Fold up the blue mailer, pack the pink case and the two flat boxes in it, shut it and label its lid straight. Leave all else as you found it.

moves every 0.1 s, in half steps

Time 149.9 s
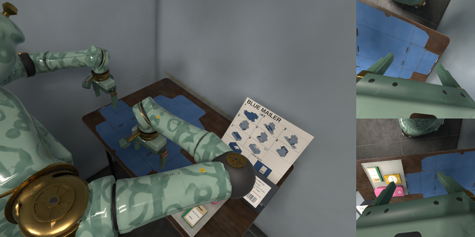C545 R486664357499600500422500562110e535598305 L432666433500600500422500562110e360624432

hold
B502498502
B506491508
R502500499 B511483516
L503500498 B516476522
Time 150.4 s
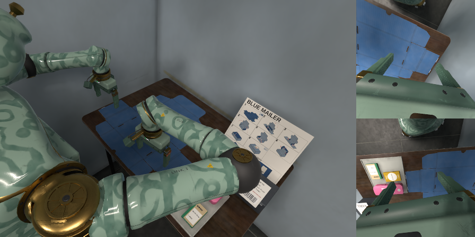C545 R490663359499600500420500560110e539598308 L434666433500600500420500560110e362624430

R502500499 B519471526
L500498500 B521469529
B521469529
B520472526
B516477521
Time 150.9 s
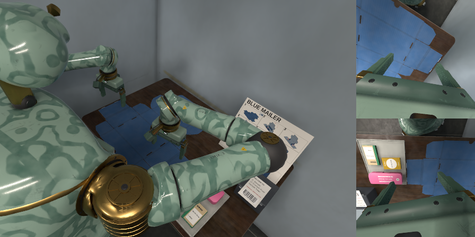C545 R503664367499600500414500552110e556598320 L440666435500600500415500552110e368624425

B510484515
B505493507
hold
hold
hold
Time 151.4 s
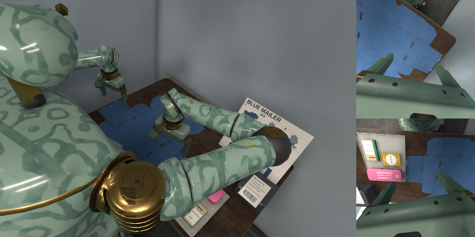C545 R505663369499600499413500550110e560598324 L440666436500600500414500550110e369624424

hold
hold
hold
E498499
E482494
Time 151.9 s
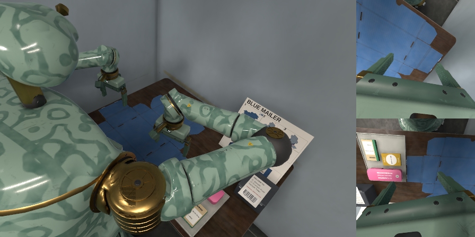C545 R505664369499600499414500550110e560598324 L440666436500600500414500550110e369624424

E454484
E427475
E415471
E427475
hold
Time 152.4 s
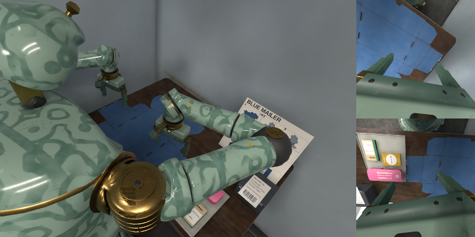C545 R505664369499600500414500550110e560598324 L440666436500600500414500550110e369624424

hold
hold
hold
hold
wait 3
R496500499499502501500
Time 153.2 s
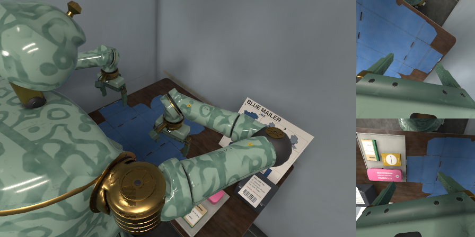C545 R505664369499600499414500550110e560598324 L440666436500600500414500550110e369624424

R490502496499506504500
R483502494496510507500e500502503
R476504490494514511500e497504503
R467504490492518514500e497504506
R460504486489524517500e496506507
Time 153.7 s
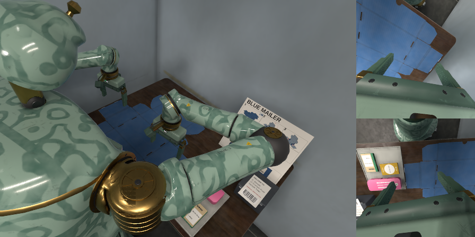C545 R499665367490599495421495561110e560599325 L440666436500600500414500550110e369624424

R455504486486530520500e496510507
R446504486483534523500e496512507
R441502486479538524500e496512510
R438496486475544526500e496512510
R433492487472550526500e494512509
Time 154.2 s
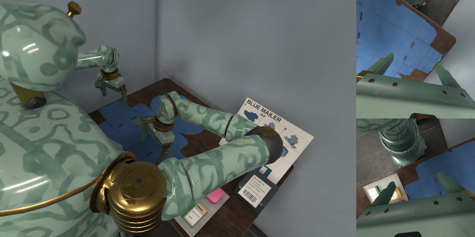C545 R484665364466593484448495585110e558602328 L440666436500600500414500550110e369624424

R431488490468554527500e494512509
R428484493463558528500e493512510
R425480499456564527500e493514510
R424476506451568527500e492514511
R425470510445570527500e492514511
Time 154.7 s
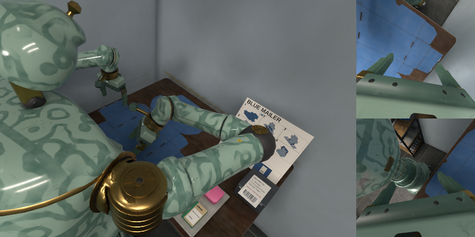C545 R465660364435574480499526597110e556605331 L440666436500600500414500550110e369624424

R427466517436572527500e492518511
R429462526428574527500e489518511
R434462536421576529500e489520511
R439464544414578527500e489520511
R448466555408576527500e489522511
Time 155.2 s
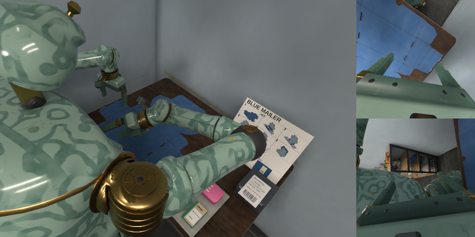C545 R448650373411544491537584541110e553609335 L440666436500600500414500550110e369624424

R456470564403576527500e487520513
R466480571397576530500e486522511
R475490576393576531500
R485500581391574533500
R495514582388572533500
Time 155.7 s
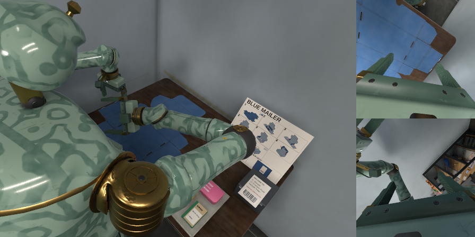C545 R441647393406523523504577437110e549614339 L440666436500600500414500550110e369624424

R506528579386572536500
R512542574387574537500
R519556566388574539500
R526568556390574537500
R531578548393574537500e483518511
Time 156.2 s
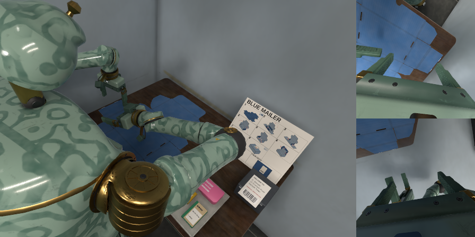C545 R446661411422534553440482422110e545619342 L440666436500600500414500550110e369624424

R538586541397578536500e480514514
R545586539404584529500
R557580539417584516500
R565564537434576502500e476504521
R568544531446564492500e476498521
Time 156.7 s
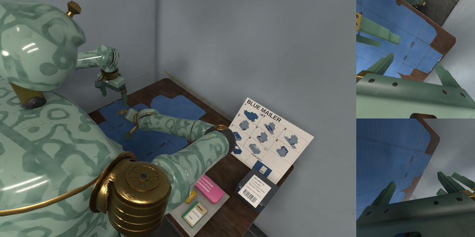C545 R460681421456566561421439509110e539622347 L440666436500600500414500550110e369624424

R565530522455554483500e477492523
R558518510458544480500e476490524
R549512496459536482500e476490521
R541504484460530483500e477490520
R530498476462524485500e479490518
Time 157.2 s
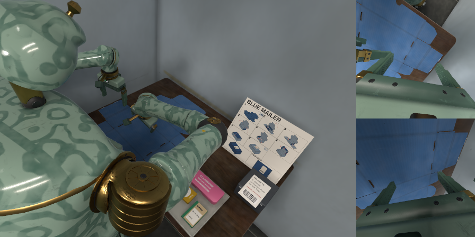C545 R473686420486590540426464556110e534620352 L440666436500600500414500550110e369624424

R524494473465518487500e480492517
R517492472466514489500e482492516
R513488470469510489500e480492514
R508486472472508492500e482492513
R506484475476504493500e486492511
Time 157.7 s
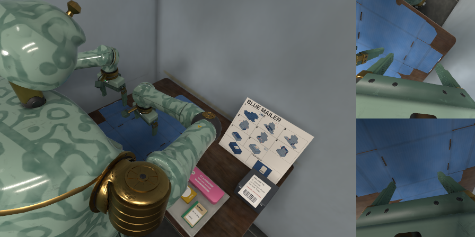C545 R476683413497599514430488571110e529618355 L440666436500600500414500550110e369624424

R504486476480502494500e489496509
R503486480482502496500e490496507
R501488484486500497500e492496506
R499490487490500499500e493496504
R500492492493500499500e494498503
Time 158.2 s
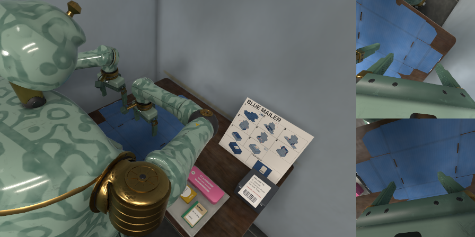C545 R477680409500600501431499572110e527617357 L440666436500600500414500550110e369624424

hold
hold
hold
R503538497500500500490 L510516527503504497500
R506578494 L520536557506510497460
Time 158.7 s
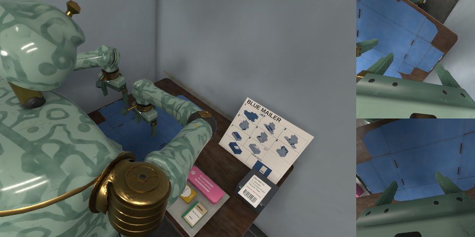C545 R477685408500600500431500572100e526619357 L442668439502600501415501552110e370625424

R506600494 L529552582507514496460
R503594497 L533558595508516494460
R500566497501500499500 L534564602510518493500
R500536497 L536568603511518491500
R500518500 L534572599514518491500
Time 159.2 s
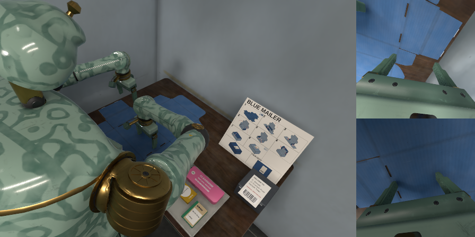C545 R478703408500600500431500572100e522630354 L451685464507600506423502564081e385634421

R500514500 L531576588513518493460
R499512499 L520578559513516493460
R500510497 L510576530511512494460
R501512496 L503556511508508497462
R500516494 L501534504
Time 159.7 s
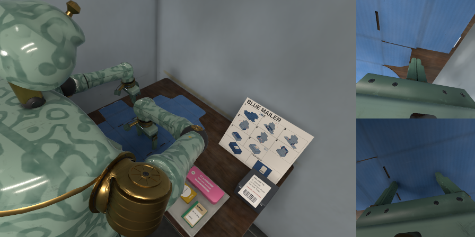C545 R478704408500600501431499572100e522632354 L455702475512599511431500572000e397637418

L501518501
L500514500
L499512501
L501510499
L511508491
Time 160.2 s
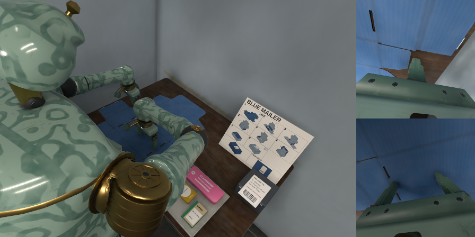C545 R478704408500600501431499572100e522632354 L455705475512599512431499572000e398638417

L518508482
L520508480499500499500
hold
hold
R500520494 L507500493
R500522494 L504492493
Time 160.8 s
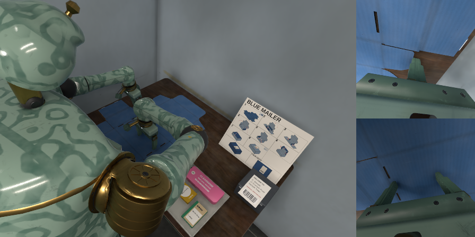C545 R478704408500600501431499572100e522632354 L456705473511598513431498572000e398639417

L506482491
L507474490
L513464487
L517458483
L523456477
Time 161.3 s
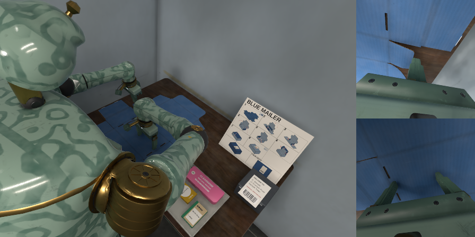C545 R478705408500600501431499572100e522632354 L457697472512598513431498572000e395638418

L528460472
L532470467
L534482466496500499500
L538500462484502501500
L541508462473502501500
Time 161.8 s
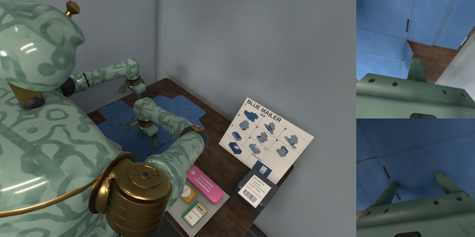C545 R478704408500600501431499572100e522632354 L464690464511599509431501572000e398637418

L545508457472502494500
L549508453474502486500
L547518453479504482500
L542530457480502480500
L532540467484502484500
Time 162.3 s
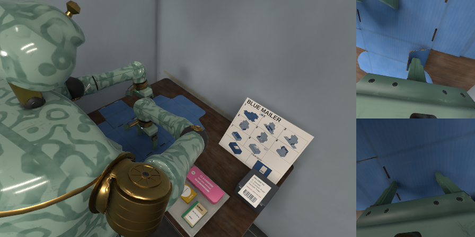C545 R478704408500600501431499572100e522632354 L476694452522597487434525571000e407638415

L523542477490500490500
L511534489
L503524497499500499500
L500514500
L501500501
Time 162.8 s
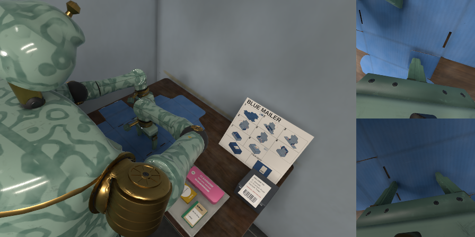C545 R478704408500600501431499572100e522632354 L479702449526595482436531570000e409640413

L503458500
L500416497
L477414489503500503500
L450436482506500508500
L414464482506500511500
